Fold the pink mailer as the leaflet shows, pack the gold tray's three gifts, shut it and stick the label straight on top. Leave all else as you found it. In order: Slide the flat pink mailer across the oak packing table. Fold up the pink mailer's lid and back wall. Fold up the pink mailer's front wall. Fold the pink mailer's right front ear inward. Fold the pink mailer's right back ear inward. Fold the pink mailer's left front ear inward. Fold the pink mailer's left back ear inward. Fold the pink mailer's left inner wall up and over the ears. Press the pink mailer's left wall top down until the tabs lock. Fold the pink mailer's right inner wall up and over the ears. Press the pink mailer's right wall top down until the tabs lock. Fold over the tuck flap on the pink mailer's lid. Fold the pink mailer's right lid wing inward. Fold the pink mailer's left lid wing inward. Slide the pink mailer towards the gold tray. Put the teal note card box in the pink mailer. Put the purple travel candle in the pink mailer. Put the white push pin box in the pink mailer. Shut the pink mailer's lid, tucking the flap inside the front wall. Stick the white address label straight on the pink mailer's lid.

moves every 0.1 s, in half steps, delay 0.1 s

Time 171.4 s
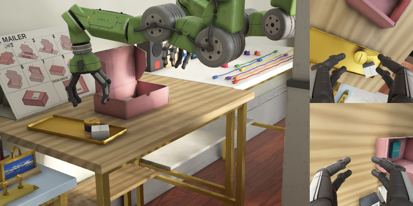C517 R512604715478594474439466429049t518467646i518532647m482533646r482467646e571560670 L443611617511599498598489483077t519547647i518454647m482454647r482546647e501546576

L501550489
L501538494
L503530497
L502526499
L502524499
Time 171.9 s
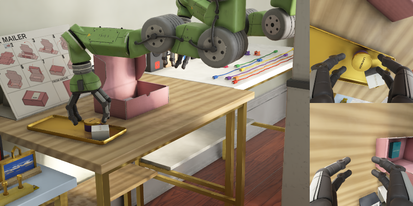C517 R512604715478594474439466429049t518467646i518532647m482533646r482467646e571560670 L442624614511599498598489483077t519547647i518454647m482454647r482546647e501552575

L502514499501498502500
hold
hold
Lt500497500i500503500m500503500r500497500
Lt500495500i500505500m500505500r500495500
